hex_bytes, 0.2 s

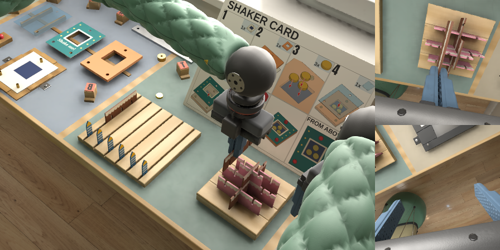R 237 620 365, 0 100 0, 61 0 -79, 110. L 135 749 636, 0 100 0, 77 0 -64, 2. Camera 903, 4 73 68, 100 -5 0

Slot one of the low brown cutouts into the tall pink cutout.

8027FD8008008007FF0008008018248008007FFFFE
